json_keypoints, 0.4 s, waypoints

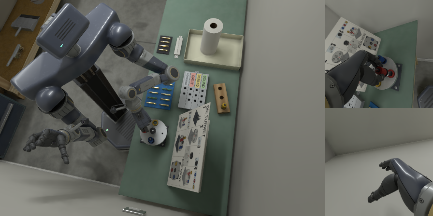R 350 -305 616, 82 -26 50, -52 -1 85, 96, tips 15 -12 123, 21 106 124, 4 106 125, -13 107 122, -28 104 102. L 371 -10 149, 2 1 -100, -94 34 -1, 19, tips 15 -30 124, 23 -63 125, 6 -64 125, -10 -43 56, -22 -42 51. Base. Camera 700 -117 1271, -26 21 -94, 75 66 -6
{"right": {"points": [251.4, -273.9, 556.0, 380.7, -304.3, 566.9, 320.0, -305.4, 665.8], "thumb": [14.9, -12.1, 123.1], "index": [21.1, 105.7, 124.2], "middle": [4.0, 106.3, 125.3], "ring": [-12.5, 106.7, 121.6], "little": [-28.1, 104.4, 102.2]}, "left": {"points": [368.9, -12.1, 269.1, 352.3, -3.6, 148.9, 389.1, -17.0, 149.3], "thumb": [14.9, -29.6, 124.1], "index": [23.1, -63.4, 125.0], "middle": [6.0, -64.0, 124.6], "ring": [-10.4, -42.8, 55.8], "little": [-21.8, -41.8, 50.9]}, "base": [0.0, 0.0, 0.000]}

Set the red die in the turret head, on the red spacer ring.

{"right": {"points": [251.4, -273.4, 556.0, 380.7, -303.7, 567.0, 320.0, -304.8, 665.9], "thumb": [14.9, -12.0, 123.1]}, "left": {"points": [367.9, -16.3, 259.8, 358.2, -11.2, 139.7, 380.6, -19.4, 140.0], "thumb": [15.9, -43.3, 120.1], "index": [22.2, -56.2, 123.0], "middle": [6.1, -56.7, 121.7], "ring": [-10.6, -42.5, 55.9], "little": [-21.1, -40.8, 51.6]}, "base": [0.2, -0.2, -0.001]}
